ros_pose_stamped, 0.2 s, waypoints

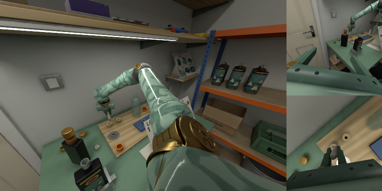R 538 -545 141, 18 -30 -94, -83 -55 2, 17. L 415 230 287, 48 -85 -22, -87 -42 -25, 110. Base. Head -71 27. Camera 106 -87 577, 29 -84 -45, -94 -33 0
right_pose: {position: {x: 0.5378, y: -0.5446, z: 0.1411}, orientation: {x: 0.868, y: -0.465, z: 0.149, w: 0.090}}
right_gripper: {position: 0.0173}
left_pose: {position: {x: 0.4146, y: 0.2305, z: 0.2866}, orientation: {x: 0.617, y: -0.478, z: 0.575, w: 0.244}}
left_gripper: {position: 0.1100}
base: {forward: 0.0000, left: 0.0000, turn_left: 0.000}
head: {pan: -1.238, tilt: 0.467}

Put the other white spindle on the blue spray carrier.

right_pose: {position: {x: 0.4976, y: -0.5478, z: 0.1715}, orientation: {x: 0.861, y: -0.473, z: 0.116, w: 0.146}}
right_gripper: {position: 0.0093}
left_pose: {position: {x: 0.4143, y: 0.2306, z: 0.2866}, orientation: {x: 0.617, y: -0.478, z: 0.575, w: 0.244}}
